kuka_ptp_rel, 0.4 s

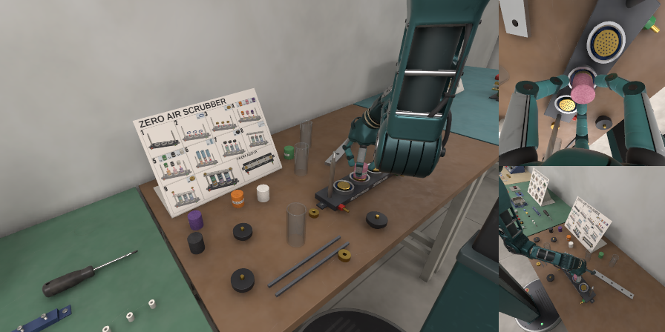R joints 58 -8 105 33 -75 121, 284 -213 868, 0 0 -100, -100 3 0, 47, tips 0 -32 152, 27 16 152, -28 16 152. Torso joints 811. Base. Camera -113 436 1336, 72 -45 -53, -57 -82 -8

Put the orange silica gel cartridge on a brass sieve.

PTP_REL {A1 -1.52, A2 0.49, A3 7.59, A4 -0.89, A5 -6.72, A6 4.44}
GRIP(50.1)
SET_thumb({thumb_x 0.0, thumb_y -1.0, thumb_z 0.0})
SET_index({index_x 1.0, index_y 0.7, index_z 0.0})
SET_middle({middle_x -1.4, middle_y 0.8, middle_z 0.0})
